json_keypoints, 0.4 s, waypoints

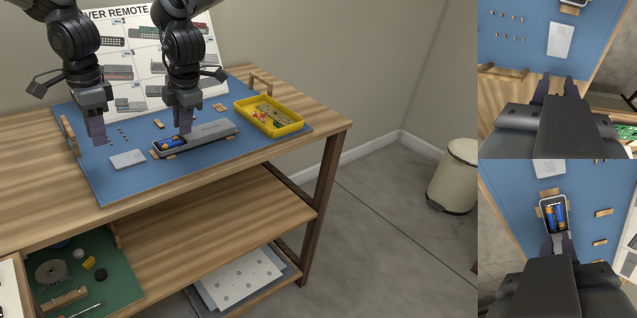R 263 46 80, 17 0 -99, 99 0 17, 20. L 276 241 109, 0 1 -100, -100 0 0, 31. Base. Camera -412 356 530, 65 -47 -60, -56 -83 4
{"right": {"points": [243.6, 46.0, 198.0, 243.8, 46.2, 76.4, 283.2, 46.2, 83.0]}, "left": {"points": [276.8, 240.6, 228.8, 250.8, 241.3, 108.9, 302.1, 241.4, 108.7]}, "base": [0.0, 0.0, 0.000]}

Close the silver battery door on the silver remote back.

{"right": {"points": [257.8, -68.1, 219.6, 246.0, -67.7, 98.5, 285.8, -67.6, 101.2]}, "left": {"points": [278.1, 230.4, 222.8, 244.0, 231.2, 102.9, 311.3, 231.3, 102.6]}, "base": [0.1, -0.1, 0.000]}
